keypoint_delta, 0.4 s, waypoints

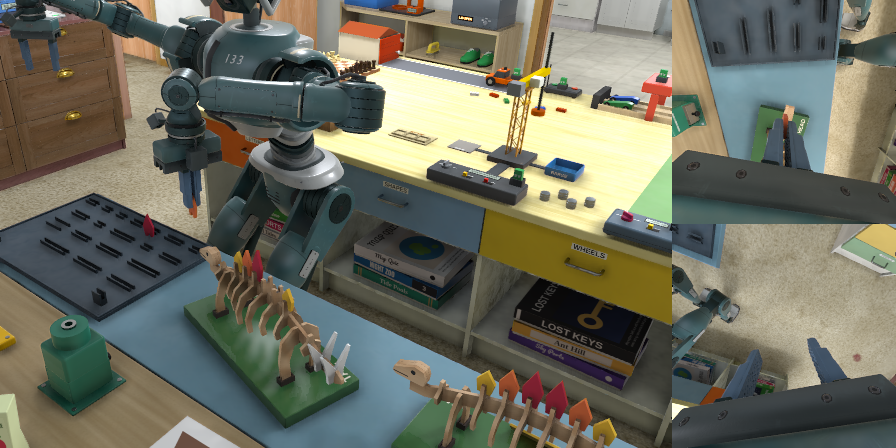R -762 465 1662, 1 100 -1, -100 1 5, 61. L -253 535 1043, -1 100 0, 79 1 61, 5. Base. Camera 745, 1 49 87, 100 -3 0

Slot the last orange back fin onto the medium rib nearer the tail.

R500500500 L594457390498500496505501501 B500500500
